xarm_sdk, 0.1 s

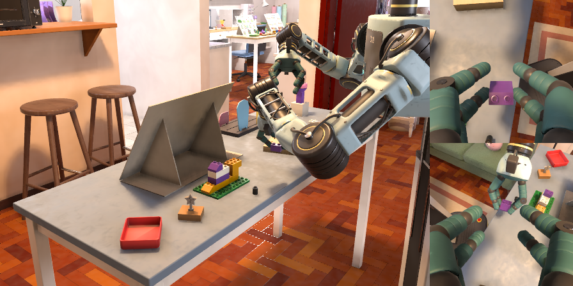R 345 -203 1079, 2 78 -63, 100 -1 3, 44, tips 19 -30 131, 19 30 131, -19 30 131, -19 -30 131. L 361 -92 935, -21 -58 -78, -95 32 1, 26, tips 19 21 131, 19 -21 131, -19 -22 131, -19 21 131. Base. Camera 363 1147 1353, 15 -93 -33, -99 -15 -1
right.set_servo_cartesian([344.8, -203.1, 1078.7, 177.5, -50.9, 91.6])
right.set_gripper_position(333)
right.move_thumb(18.6, -30.0, 130.8)
right.move_index(18.6, 29.9, 131.2)
right.move_middle(-18.6, 29.7, 130.8)
right.move_ring(-18.6, -30.5, 131.3)
left.set_servo_cartesian([360.7, -92.3, 934.8, 179.3, -38.3, -108.2])
left.set_gripper_position(195)
left.move_thumb(18.6, 21.2, 130.9)
left.move_index(18.6, -20.6, 131.2)
left.move_middle(-18.6, -21.6, 131.3)
left.move_ring(-18.6, 21.4, 131.3)
base.move(0.0, 0.0, 0.0)

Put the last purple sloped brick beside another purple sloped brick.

right.set_servo_cartesian([345.2, -203.0, 1078.5, 177.5, -50.8, 91.6])
right.set_gripper_position(329)
right.move_middle(-18.6, 29.3, 130.7)
right.move_ring(-18.6, -29.8, 131.6)
left.set_servo_cartesian([412.9, -74.0, 946.4, 179.7, -37.9, -112.4])
left.set_gripper_position(198)
left.move_thumb(18.6, 21.4, 131.2)
left.move_index(18.6, -20.8, 131.3)
left.move_middle(-18.6, -9.6, 127.3)
left.move_ring(-18.6, 10.1, 128.1)
base.move(0.0, 0.2, 0.0)
